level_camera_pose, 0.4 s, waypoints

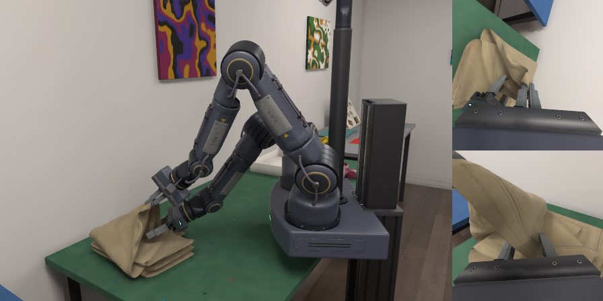R -259 535 1062, -90 42 -14, -15 0 99, 47. L -240 412 1007, -73 64 24, -60 -77 20, 3. Base. Camera 1416, 0 24 97, 100 2 0
R435634515410542486485500599047 L440603502427564524440423520003 B500500500

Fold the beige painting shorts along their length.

R435634516410542486485500599021 L440603502427564524440423520005
